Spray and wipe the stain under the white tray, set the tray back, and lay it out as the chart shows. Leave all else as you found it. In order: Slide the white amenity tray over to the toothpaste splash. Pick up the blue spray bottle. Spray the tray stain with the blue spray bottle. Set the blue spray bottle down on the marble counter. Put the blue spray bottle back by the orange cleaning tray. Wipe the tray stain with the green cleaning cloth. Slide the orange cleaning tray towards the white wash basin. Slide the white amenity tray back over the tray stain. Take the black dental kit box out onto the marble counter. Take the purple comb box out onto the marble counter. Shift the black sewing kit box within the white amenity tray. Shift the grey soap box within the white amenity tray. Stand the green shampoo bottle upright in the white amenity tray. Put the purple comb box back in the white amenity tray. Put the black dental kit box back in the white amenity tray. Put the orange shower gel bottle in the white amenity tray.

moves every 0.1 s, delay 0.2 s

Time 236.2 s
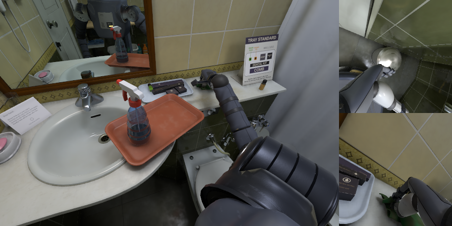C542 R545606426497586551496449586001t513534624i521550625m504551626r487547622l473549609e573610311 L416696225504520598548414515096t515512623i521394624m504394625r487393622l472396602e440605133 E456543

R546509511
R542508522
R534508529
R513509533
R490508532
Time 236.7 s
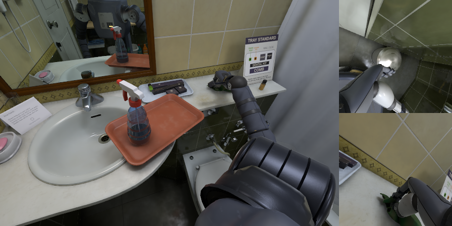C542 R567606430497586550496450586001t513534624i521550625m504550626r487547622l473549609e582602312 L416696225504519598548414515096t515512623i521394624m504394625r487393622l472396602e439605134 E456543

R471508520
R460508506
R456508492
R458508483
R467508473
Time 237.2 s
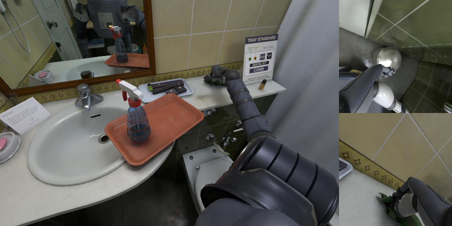C542 R556606439497586550496450586001t513534624i521550625m504551626r487547622l473549609e574602320 L415696225504520598548414515096t515512623i521394624m504394625r487393622l472396602e439605133 E456543

R480508466
R505508470
R529509480
R542509494
R545508507
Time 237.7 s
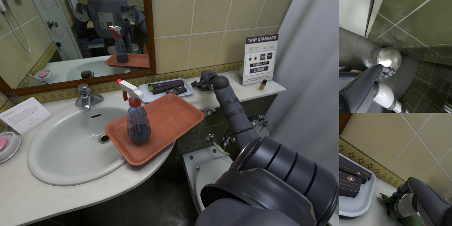C542 R548606425497586551496449586001t513534624i521550625m504551626r487547622l473549609e575610309 L416696225504520598548414515096t515512623i521394624m504394625r487393622l472396602e440605133 E456543

R543509519
R538508526
R522506530
R508503528
R507492506
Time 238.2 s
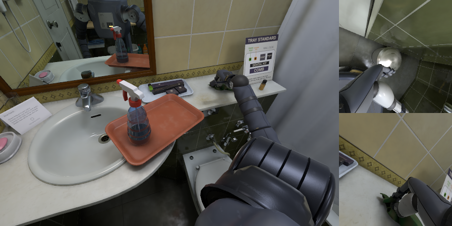C542 R568606432497586550496450586001t513534624i521550625m504550626r487547622l473549609e582601313 L416696225504520598548414515096t515512623i521394624m504394625r487393622l472396602e439605134 E456543

R513482480
R517474466
R518472464
R517473465
R517474466
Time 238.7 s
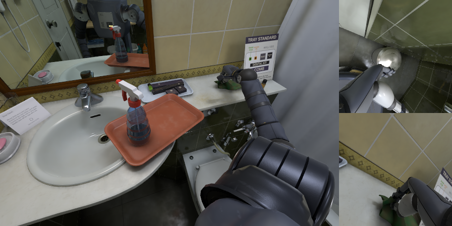C542 R574598426497587550496450587001t513534624i521550625m504550626r487547622l473549609e587600307 L415696225504520598548414515096t515512623i521394624m504394625r487393622l472396602e439605133 E456543

R517473466
R516473466
R513479472
R510486479
R505493489
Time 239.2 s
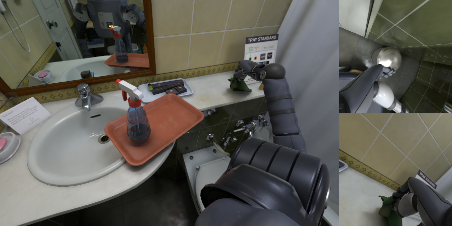C542 R583584407497586550496450586001t513534624i521550625m504550626r487547622l473549609e592601298 L415696225504520598548414515096t515512623i521394624m504394625r487393622l472396602e439605133 E456543

hold
hold
hold
hold
hold
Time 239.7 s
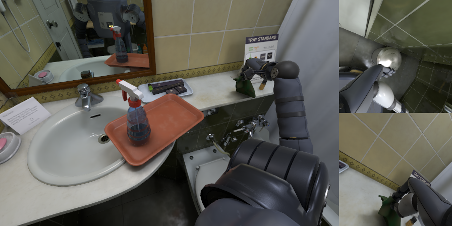C542 R585581403497587550496450587001t513534624i521550625m504550626r487547622l473549609e592601296 L415696225504520598548414515096t515512623i521394624m504394625r487393622l472396602e439605133 E456543

R491494495498495499500
R480487490496490498500
R469480484493485498500
R461476480491481497500
R456475480491479497500
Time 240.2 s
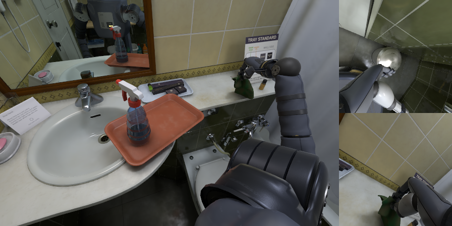C542 R579578400494589546486454588001t513534624i521550625m504550626r487547622l473549609e594597299 L415696225504520598548414515096t515512623i521394624m504394625r487393622l472396602e439605133 E456543

R452478481490478497500
R449483482490478497500
R447487484490479497500e503470522
R445492486491480497500
R443497488491481498500
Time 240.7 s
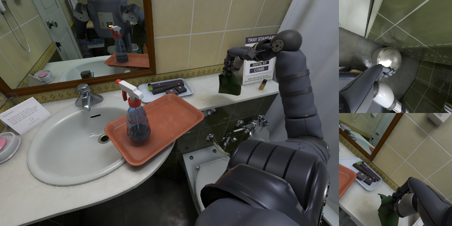C542 R553567389486596525450471582001t514534624i521549625m504550626r487547622l473549609e597583310 L415696225504520598548414515096t515512623i521394624m504394625r487393622l472396602e439605133 E456543

R443499489491481498500
R443500490491481498500
R443501490492482498500
R443502490492482498500
R445505490492483498500
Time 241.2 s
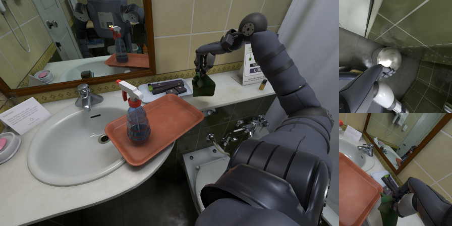C542 R522566382486599503423487562001t515534624i521549625m504550626r487547622l473549609e595563323 L415696225504520598548414515096t515512623i521394624m504394625r487393622l472396602e439605133 E456543

R450510490493485499500
R466520490495489500500
R484529491497494500500
R497534491
R504534490
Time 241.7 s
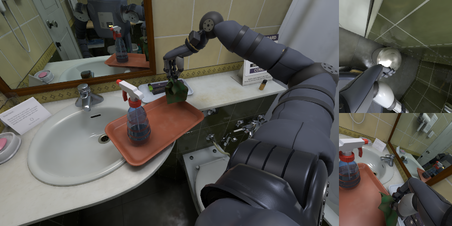C542 R498572376491599488408497540001t515534624i521549625m504549626r487547622l473549609e589545331 L416696225504520598548414515096t515512623i521394624m504394625r487393622l472396602e440605133 E456543

R508533487
R510530484e513528486
R512528482
R514527481
R513525483
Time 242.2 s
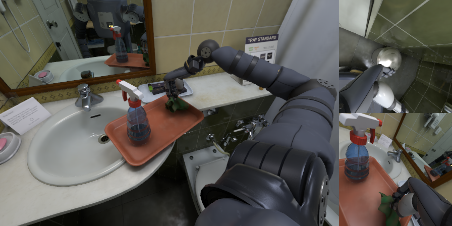C542 R501590369491599488408496540001t515534624i521549625m504549626r487547622l473549609e595559324 L415696225504520598548414515096t515512623i521394624m504394625r487393622l472396602e439605133 E456543

R510525486
R507522490
R504518494
R501510497
hold
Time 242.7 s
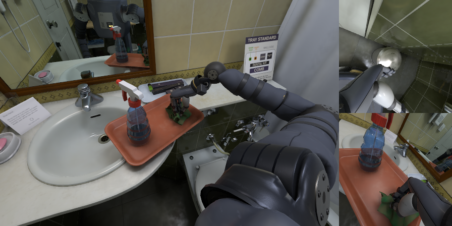C542 R506603362490599488408496540001t515534624i521549625m504549626r487547622l473549609e599570316 L415696225504520598548414515096t515512623i521394624m504394625r487393622l472396602e439605133 E456543

hold
R501502500t505544477l500501500
Rt504534485i498484492m500495495r499505500l499506501
Rt501510496i500504499m500510499r500511500l498512501
Rt499492500i500517501m500514499r499519500l499519501
Rt499488500i500518499m500518500r500515500l501517500
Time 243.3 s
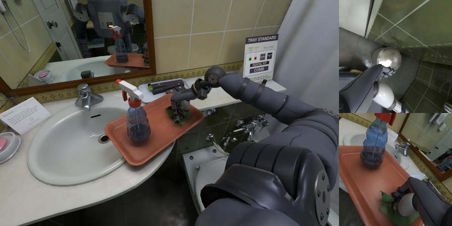C542 R507604361490599488408496540002t515535624i521552626m504552625r487551622l472554610e599570316 L415696225504520598548414515096t515512623i521394624m504394625r487393622l472396602e439605133 E456543

Rt499485501i499517499m500516501r501509500l501511499
Rt500493500i500507499m500513500r501507500l501505499
Ri500501500m500509500
R500498500t500498500i500501500m500509500r500507500l500505500
R500488500t500489501i500510501m500516500r500512500l501510500
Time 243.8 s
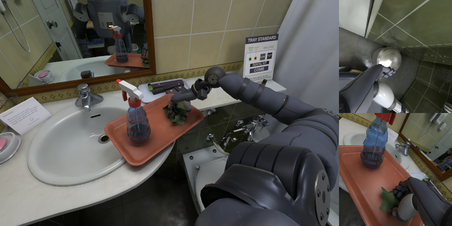C542 R507605361491599488408496540034t515523624i521571625m504573624r488569622l472571609e599570316 L415696225504520598548414515096t515512623i521394624m504394625r487393622l472396602e439605133 E456543

R500476501t500481500i500519500m500523499r500515501l501517500
R502468506499502501500t500481500i500519500m500515500r500516500l501517499
R505468513497506502500m500505501r500513500
R513478528492512504500l500506498e498491506
R520489543488518505500l499503499
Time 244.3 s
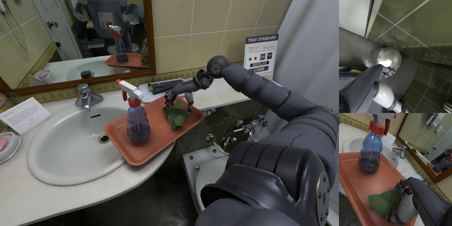C542 R508592364488598486410496544074t515504624i521591625m504595625r488589622l473591609e598569318 L415696225504520598548414515096t515512623i521394624m504394625r487393622l472396602e439605133 E456543

R524496550487522506500
R523500549488521506500
R516505535491515505500
R509508519495509503500
R504507508498505501500
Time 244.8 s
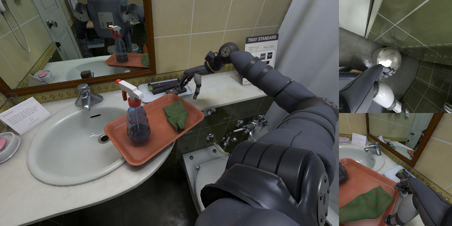C542 R518590386471591472430500572076t515502624i521592625m504593625r488592622l472594608e596564321 L415696225504520598548414515096t515512623i521394624m504394625r487393622l472396602e439605133 E456543

R502504504
hold
hold
hold
hold
Re498508500
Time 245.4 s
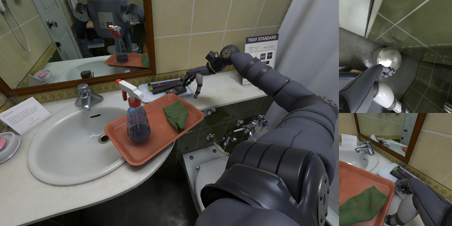C542 R520592389469591472433500575076t515502624i521592625m504593625r488592622l472594608e596564321 L415696225504520598548414515096t515512623i521394624m504394625r487393622l472396602e439605133 E456543

Re495515501
Re493520501
Re491522501
Re489523502
Re488523502
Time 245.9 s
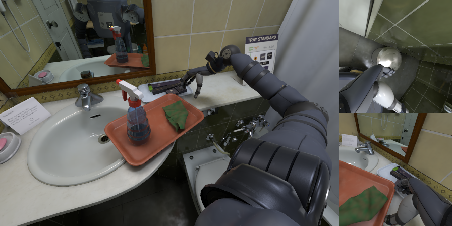C542 R520592389469591472433500575076t515502624i521592625m504593625r488592622l472594608e593572322 L415696225504520598548414515096t515512623i521394624m504394625r487393622l472396602e439605133 E456543

Re485525503
Re482526503
Re480525503
Re478524504
Re479521504
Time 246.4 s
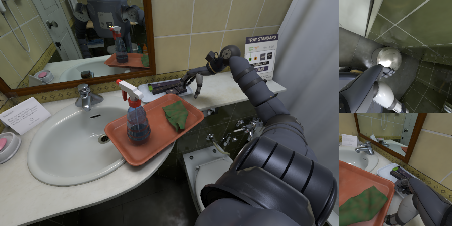C542 R520592389468591472433500575076t515502624i521592625m504593625r488592622l472594608e585586323 L415696225504520598548414515096t515512623i521394624m504394625r487393622l472396602e439605133 E456543

hold
R500500500
hold
hold
hold
Rt501499500i500501500m500498500
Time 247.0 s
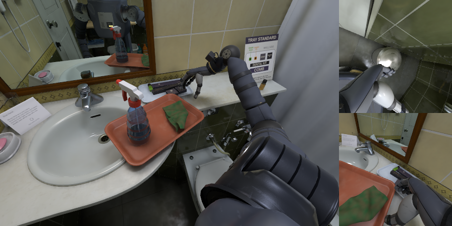C542 R520592389469591472433500575076t515502624i521592625m504593625r488592622l472594608e579591325 L415696225504520598548414515096t515512623i521394624m504394625r487393622l472396602e439605133 E456543

Rt500496500i498505500m500484495r500491499l500498501
Rt500491500i496510500m501461479r500466488l503478503
Rt500489499i495512499m502456461r502450464l506452490
Rt500490499i496508498m502469459r503459449l507447463
Rr502481458l505468452
Rl501493462
Rm500499494l499502484
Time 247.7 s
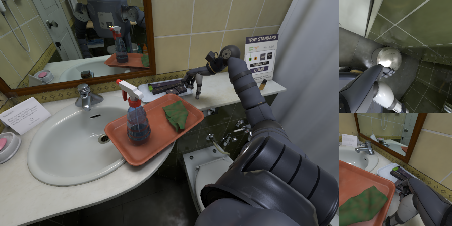C542 R520592389469591472433500575070t515489623i516603625m506545584r490540580l479539587e579591325 L415696225504520598548414515096t515512623i521394624m504394625r487393622l472396602e439605133 E456543

Rm500500495r500500498
Rt501503501i500499500r500500498l500500498
R502505501t501509502i500496501
R506513502500501500500t500520504i500485503m500500497r500500497l501500498
R508520502t500509502i500498500m500500499r500501499l501500500
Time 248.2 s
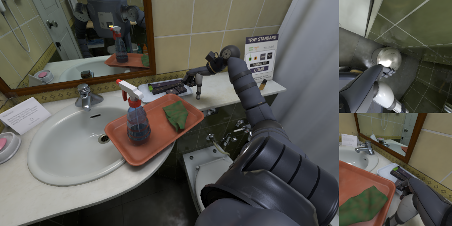C542 R520592389469591472433500575068t515489623i515600626m506544574r490540567l478539560e579591324 L415696225504520598548414515096t515512623i521394624m504394625r487393622l472396602e439605133 E456543

R508522502500501500500t500517502i500488501m500500498r500501498l501501498
R505522502t500498499i500508498m500500501r500500501l500500501
R502519501t500509500i500497500m500500499r500500499l500500499
R499515498500501500500t500517500i500489500m500500497r500500497l500500497
R496510496t500489498i500513497m500500502r500500501l500500501
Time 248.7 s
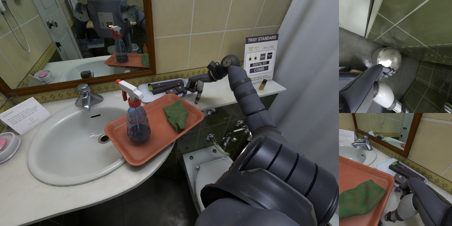C542 R523603390468591472434500576044t515506626i516585628m506544573r490540565l479539559e579597320 L415696225504520598548414515096t515512623i521394624m504394625r487393622l472396602e439605133 E456543

R493505494
R491502492500499500500m500500503r500500502l500500502
R490500491r500500501l500500501
R488499489500498500500i499506498
R486499488500497500500i499506498
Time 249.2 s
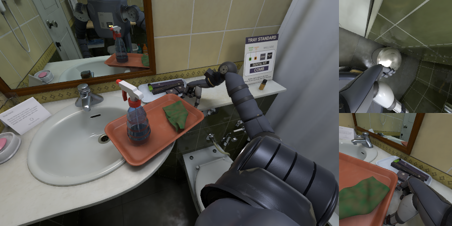C542 R520607387468591472435500576058t514496624i516594627m506544574r490540566l478539559e579600318 L415696225504520598548414515096t515512623i521394624m504394625r487393622l472396602e439605133 E456543

R485499487500497500500i500507497
R484499487500498500500t501499500i500508497
R485499487500498500500i500508496
R485499488500498500500i500507496
R485499488500497500500i500506496e494505499
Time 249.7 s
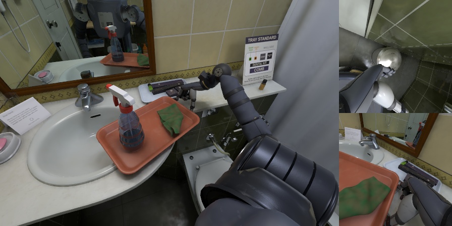C542 R512607380469591471431500573061t514494624i515597626m506544574r490540566l478539560e577601317 L415696225504520598548414515096t515512623i521394624m504394625r487393622l472396602e439605133 E456543

R485499488
R485499487500498500500i501502500
R485499487500497500500i501499501
R486499488500497501500i501497502
R486499488500497501500t501500501i501496503
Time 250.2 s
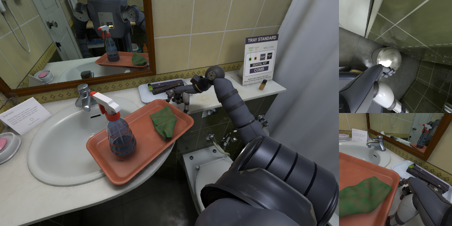C542 R504606374471591470428500570065t515494624i515605622m506544574r490540566l478539560e575604317 L415696225504520598548414515096t515512623i521394624m504394625r487393622l472396602e439605133 E456543

R487499488500498500500i501496502
R491499491t500501500i501495502
R496500496500499500500
hold
Ri501498501
